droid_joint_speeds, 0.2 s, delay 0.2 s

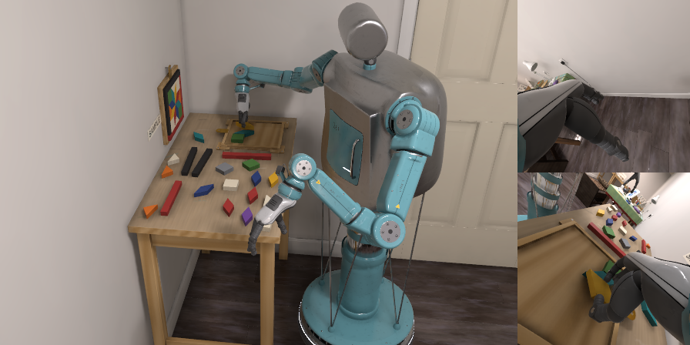R joints -16 55 45 63 89 -100 -104, 231 -625 39, -2 -1 -100, 50 86 -2, 18, tips 17 24 107, 17 69 108, 6 45 63. L joints 37 26 -23 119 12 -107 44, 507 242 148, 0 0 -100, -95 -31 0, 96, tips 15 12 123, 21 -106 124, 4 -106 125. Torso joints 306. Base. Camera 966 1262 1052, -33 -78 -53, -92 39 0

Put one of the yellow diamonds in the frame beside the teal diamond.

[0.04, -0.02, -0.06, -0.04, -0.02, 0.04, -0.03, 0.97, 0.000, 0.000, 0.000, 0.000, 0.000, 0.000, 0.000, 0.000, 0.000, 0.00, 0.00, 0.00, 0.00, 0.00, 0.00, 0.00, 0.00, 0.000, 0.000, 0.000, 0.000, 0.000, 0.000, 0.000, 0.000, 0.000, 0.000, 0.000, 0.000, 0.00]
